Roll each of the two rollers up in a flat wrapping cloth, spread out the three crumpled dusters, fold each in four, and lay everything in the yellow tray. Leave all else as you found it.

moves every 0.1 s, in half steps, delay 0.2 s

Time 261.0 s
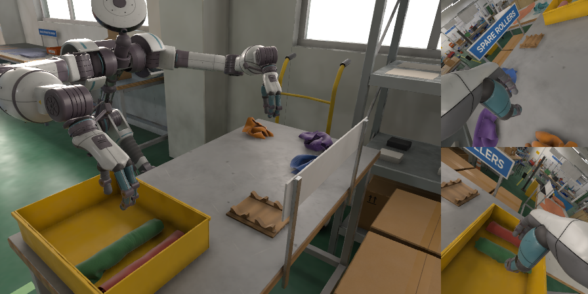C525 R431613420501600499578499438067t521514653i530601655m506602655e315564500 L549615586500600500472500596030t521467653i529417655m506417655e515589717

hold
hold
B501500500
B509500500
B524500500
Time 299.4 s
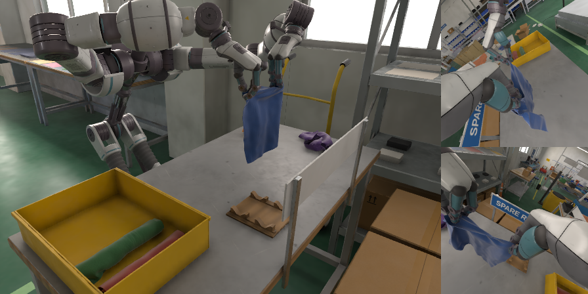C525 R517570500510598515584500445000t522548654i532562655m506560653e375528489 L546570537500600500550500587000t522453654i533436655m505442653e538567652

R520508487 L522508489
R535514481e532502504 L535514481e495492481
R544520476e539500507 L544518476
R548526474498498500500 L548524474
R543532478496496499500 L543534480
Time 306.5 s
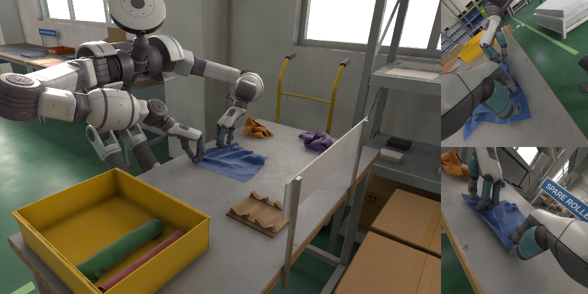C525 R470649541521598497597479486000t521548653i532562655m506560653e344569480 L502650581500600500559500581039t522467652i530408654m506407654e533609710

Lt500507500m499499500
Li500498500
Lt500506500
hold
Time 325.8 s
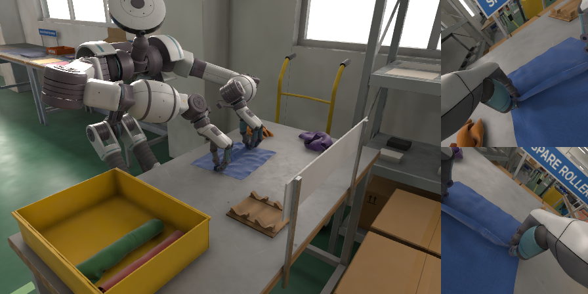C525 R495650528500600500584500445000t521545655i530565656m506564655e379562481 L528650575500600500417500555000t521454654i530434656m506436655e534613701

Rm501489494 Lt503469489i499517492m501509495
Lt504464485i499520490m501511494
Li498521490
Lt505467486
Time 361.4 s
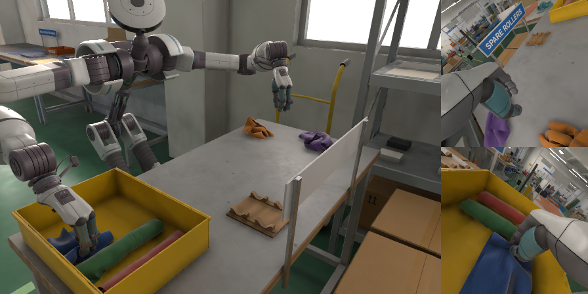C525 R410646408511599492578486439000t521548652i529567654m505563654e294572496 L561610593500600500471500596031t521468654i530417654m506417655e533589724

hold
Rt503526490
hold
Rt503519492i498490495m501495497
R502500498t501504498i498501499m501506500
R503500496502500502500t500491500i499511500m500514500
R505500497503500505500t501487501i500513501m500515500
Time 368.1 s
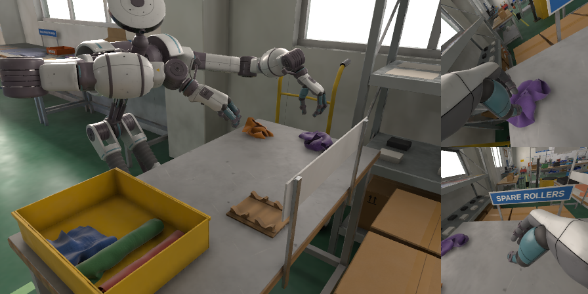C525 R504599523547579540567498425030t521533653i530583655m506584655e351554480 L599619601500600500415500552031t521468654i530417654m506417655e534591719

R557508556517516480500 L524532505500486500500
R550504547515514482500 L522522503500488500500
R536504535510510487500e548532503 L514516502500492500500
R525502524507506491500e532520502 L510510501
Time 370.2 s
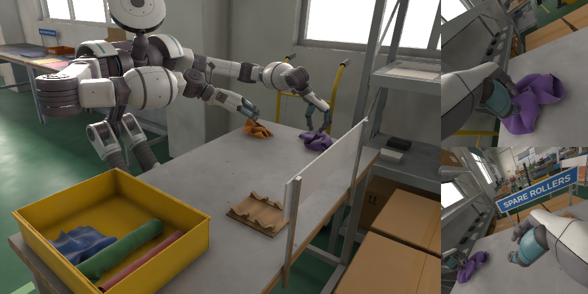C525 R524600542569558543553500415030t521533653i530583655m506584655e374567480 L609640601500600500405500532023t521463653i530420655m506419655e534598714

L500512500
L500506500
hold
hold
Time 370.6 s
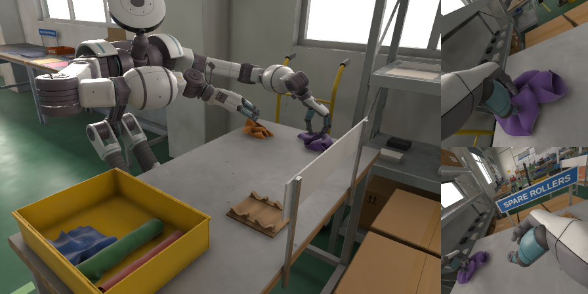C525 R524600542569558543553500415030t521533653i530583655m506584655e374567480 L609644601500600500405500531024t521464653i530420655m506419655e534600714

hold
L502500498503500508500
L504500499506500517500
L505502497507500523500
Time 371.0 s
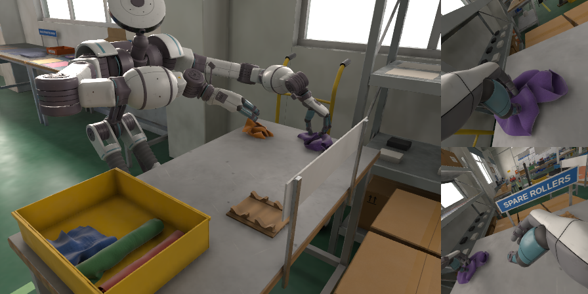C525 R524600542569558543553500415030t521533653i530583655m506584655e374567480 L609645602499600500405499531024t521464653i530420655m506419655e534600714

L504504499509500521500
L502502498506500513500
hold
hold
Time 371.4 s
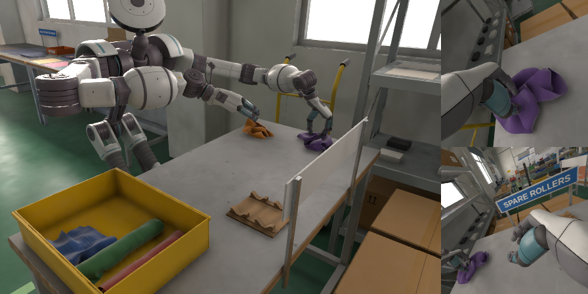C525 R524600542569558543553500415030t521533653i530583655m506584655e374567480 L609645601486599505406485531024t521464653i530420655m506419655e536599708

hold
hold
L500500500t500498500i500503500m500503500
Lt500494500i500506500m500506500
Li500506500m500506500
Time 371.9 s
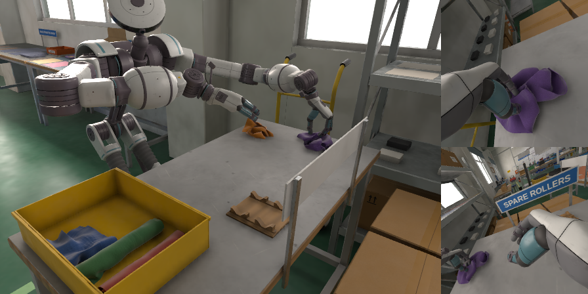C525 R524600542569558543553500415030t521533653i530583655m506584655e374567480 L609645601484599506406483531024t521464653i530420655m506419655e536599707

Lt500495500i500507500m500507500
Lt500495500i500507500m500507500
Lt500495500i500507499m500507499
Lt500495500i500507499m500507499
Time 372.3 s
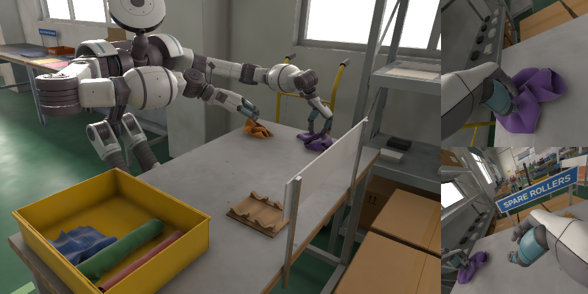C525 R524600542569558543553500415030t521533653i530583655m506584655e374567480 L609645601484599506406483531012t521459653i530427655m506426655e536599707

Lt500495500i500506500m500506500
Lt500495500i500505500m500505500
L498500502t500494500i500505499m500504500
Lt500493500
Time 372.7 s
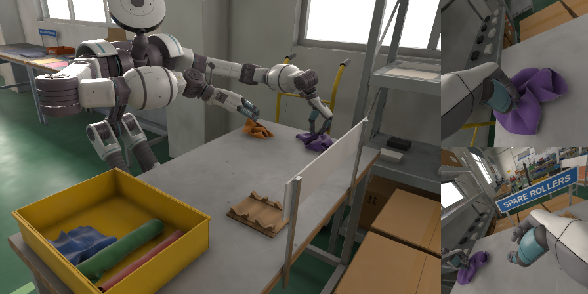C525 R524600542569558543553500415030t521533653i530583655m506584655e374567480 L609645601484599506406483531000t521453654i530434655m506434655e536599707

Lt501492498i500507498m500502499
L498500500t502481493i499514495m501506497
Lt503471487i498520491m501509495
Lt504468486i498522490m501510495
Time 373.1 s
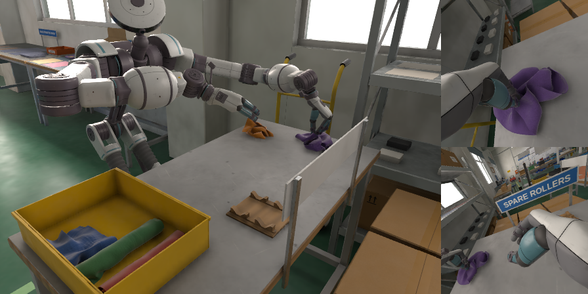C525 R524600542569558543553500415030t521533653i530583655m506584655e374567480 L608645602484599506406483531000t521450655i530436655m506439655e536599707

L498500502
Lt504471487
L498500502
hold
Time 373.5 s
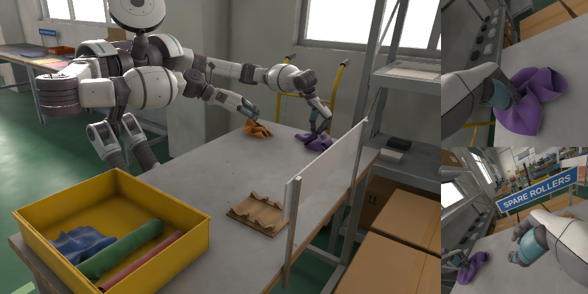C525 R524600542569558543553500415030t521533653i530583655m506584655e374567480 L608645602484599506406483531000t520447653i531438655m506441654e536599707

hold
hold
L498492500
L494484501498502498500
L492474501499502496500
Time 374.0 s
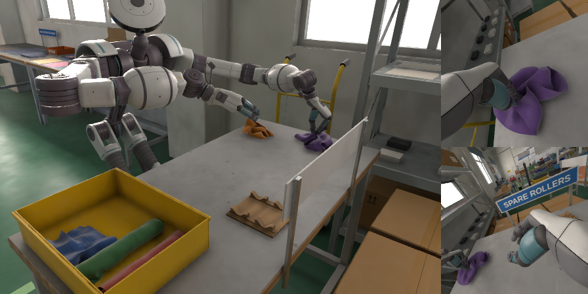C525 R524600542569558543553500415030t521533653i530583655m506584655e374567480 L608645602484599506406483531000t520447653i531438655m506441654e536599708

L490468503499502496500
L488462500497502494500
L488462502497504494500e500484518
L490464503499504496500e500482516
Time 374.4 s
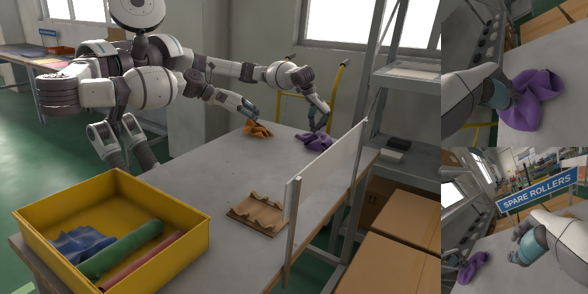C525 R524600542569558543553500415030t521533653i530583655m506584655e374567480 L606639602487599504406486532000t520447653i531438655m506441654e536598709

L492468503499502496500t501501500i499501500m500496501
L494478499t501502500i499497500m500494501
L496486499i500498500
L498494500500500500500i500499500
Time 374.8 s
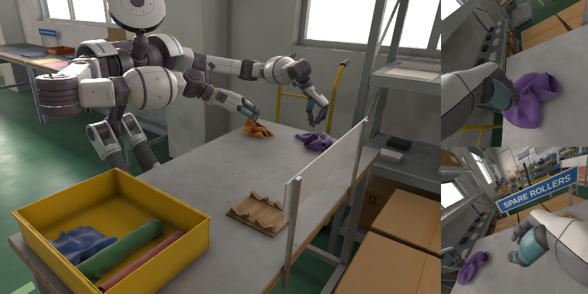C525 R524600542569558543553500415030t521533653i530583655m506584655e374567480 L604633602491600503406490534000t520448653i531437655m506440654e536595713

Lt501497499i500502499m500500499
Lt501498499i500502499
L500500500t501498499m500501500
Lt501497499i500502499m500501500
L500500498500502500500
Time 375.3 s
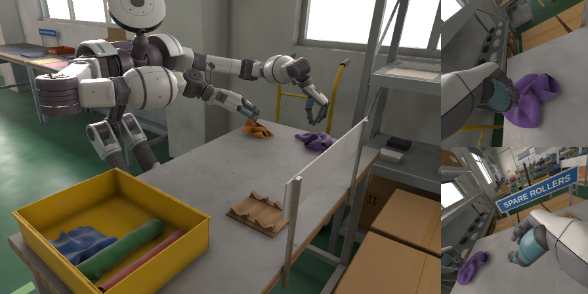C525 R524600542569558543553500415030t521533653i530583655m506584655e374567480 L604631602492600503406491534000t520449653i531435655m506436654e536594713

L499500494500508500500t501502500i500498500m500497500
L498498488498514498500t501510500i500489501m500491500
L499498480498520498500t501516500i501485500m500486500
L498498473498528500500i499488500m500487500
L498498469500532500500
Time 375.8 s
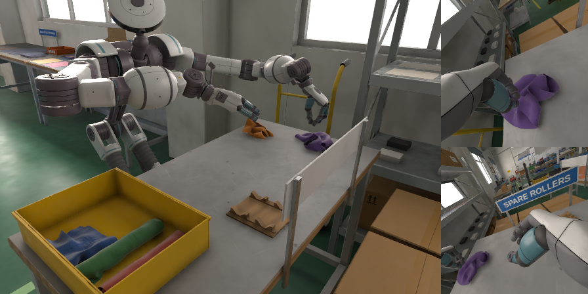C525 R524600542569558543553500415030t521533653i530583655m506584655e374567480 L604631601492600503408492539000t520451653i531432655m506432654e536594713

L498496467498534498500
L498496467498536498500t501500501
L496496469498536500500
L496496467498534500500e505496480
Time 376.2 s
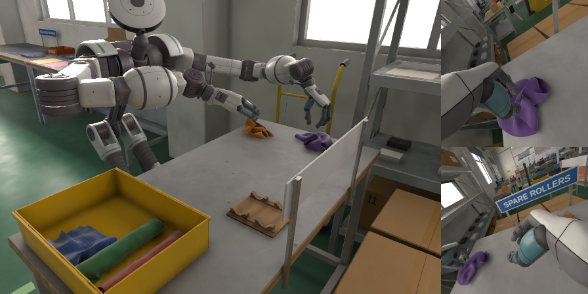C525 R524600542569558543553500415030t521533653i530583655m506584655e374567480 L603630595494600505419493558024t521464653i530420655m506420654e536595710

L496496467498534500500
L498496467498536500500
L498498467498536500500
L494500469498536500500
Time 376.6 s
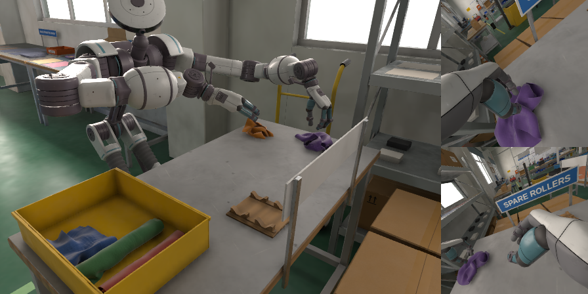C525 R524600542569558543553500415030t521533653i530583655m506584655e374567480 L603629588496600505436493577024t522464654i530420655m506419654e537595705

L492504471498534500500
L488508472498534500500
L483512474498534500500
L481512473500536500500
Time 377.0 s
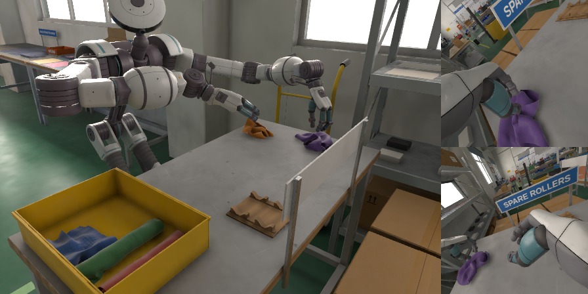C525 R524600542569558543553500415030t521533653i530583655m506584655e374567480 L602629582498600505458494591024t522464654i530420655m506419654e538596699

L483512474500536500500
L484510472500536500500e503498464
L483514474500534500500
L483512474500534500500
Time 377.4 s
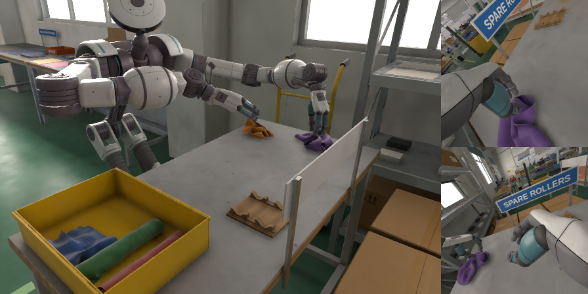C525 R524600542569558543553500415030t521533653i530583655m506584655e374567480 L599632577499600505480495598024t522464654i530420655m506419654e539598692

L483518475500534500500
L488528482500524500500
L495538489500514500500
L499536496
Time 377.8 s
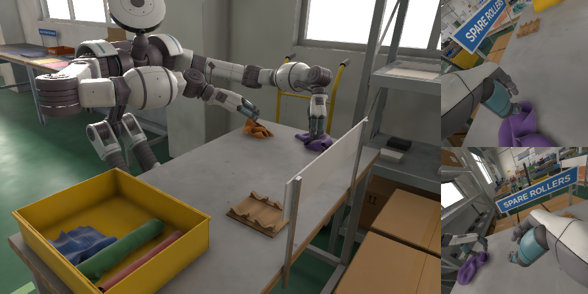C525 R524600542569558543553500415030t521533653i530583655m506584655e374567480 L595635570501600505508495600024t522464654i530420655m506419654e539598684

L500526498
hold
L500504500
hold
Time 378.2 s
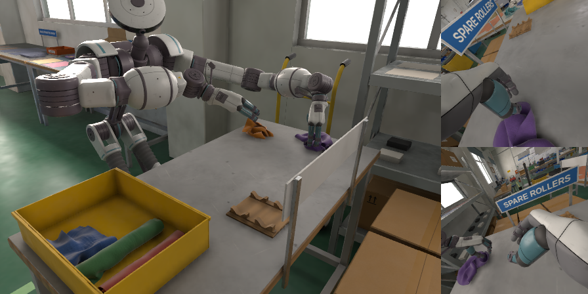C525 R524600542569558543553500415030t521533653i530583655m506584655e374567480 L595641569501600505515495599024t522464654i530420655m506419654e538602682

hold
L502504500
L502510500
L502516500
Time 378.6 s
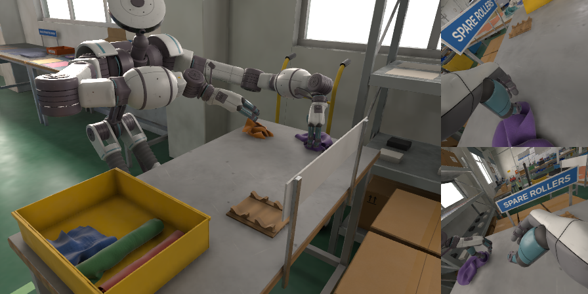C525 R524600542569558543553500415030t521533653i530583655m506584655e374567480 L595642569501600505514495599024t522464654i530420655m506419654e538602682

L502520498
L504524499
L506524497
L511520495
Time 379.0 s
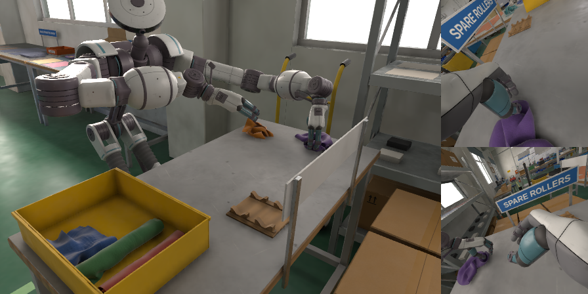C525 R524600542569558543553500415030t521533653i530583655m506584655e374567480 L595646569501600505514495599024t522464654i530420655m506419654e538603681

L511512493
L511508495
L506504497
L504502499
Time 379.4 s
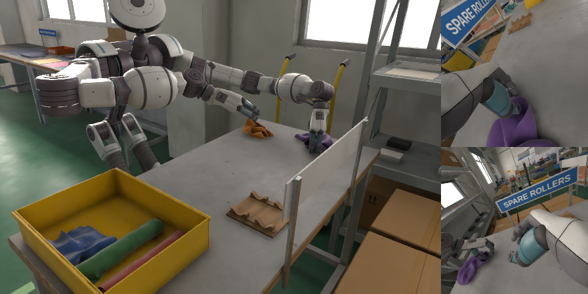C525 R524600542569558543553500415030t521533653i530583655m506584655e374567480 L597649568501600505514495599024t522464654i530420655m506419654e537605679

hold
hold
hold
L504500499
L508500499
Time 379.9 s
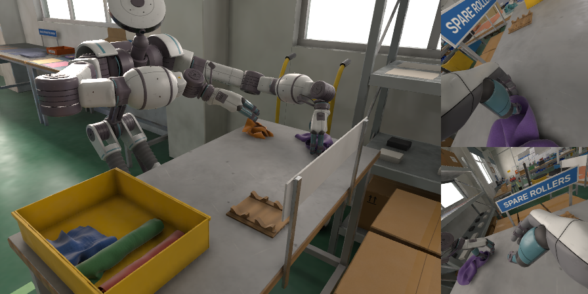C525 R524600542569558543553500415030t521533653i530583655m506584655e374567480 L598650567501600505514495599024t522464654i530420655m506419654e537605678

L510500497
L510500497
hold
hold
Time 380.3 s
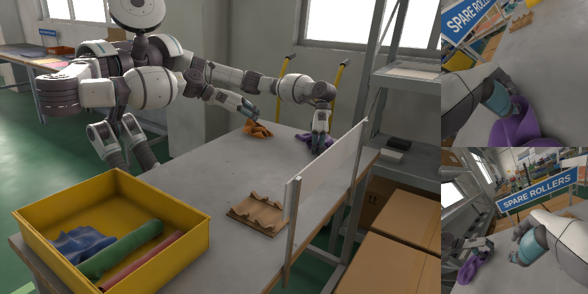C525 R524600542569558543553500415030t521533653i530583655m506584655e374567480 L599650567501600505514495599024t522464654i530420655m506419654e537604677

hold
Lt500496500i500504500m500503500
Lt500494500i500506500m500505500
Lt500494500i500506500
Lt500494500i500506500m500505500
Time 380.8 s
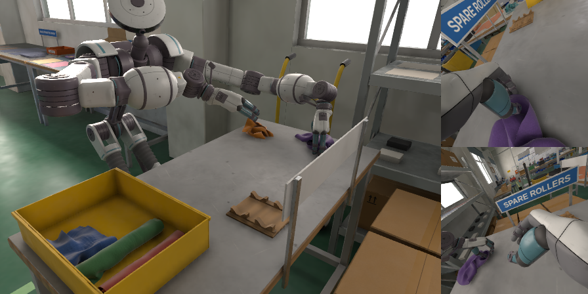C525 R524600542569558543553500415030t521533653i530583655m506584655e374567480 L600650567501600505514495599022t522463654i530421655m506420654e537604676

Lt500495499i500506499m500505500
Lt500495499i500507499m500505500
Lt499496500i500506500m500505500
Lm500505500
